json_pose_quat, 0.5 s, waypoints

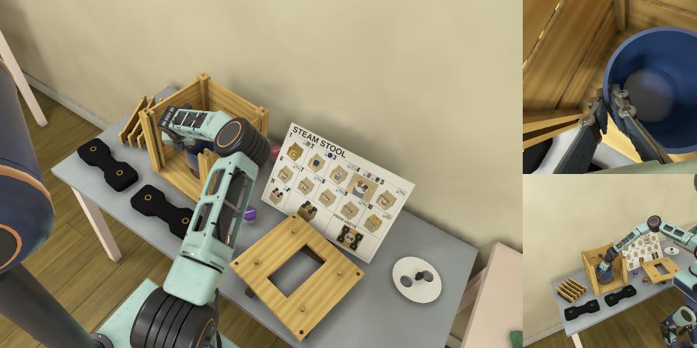R 564 487 132, 40 29 -87, 58 -81 -1, 8. Base. Camera -75 -198 1116, 55 32 -78, 56 -82 6
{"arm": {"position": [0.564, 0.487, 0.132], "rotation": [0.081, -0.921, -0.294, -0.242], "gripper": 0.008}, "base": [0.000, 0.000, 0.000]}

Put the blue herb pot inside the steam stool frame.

{"arm": {"position": [0.570, 0.485, 0.111], "rotation": [0.071, -0.918, -0.297, -0.252], "gripper": 0.000}}
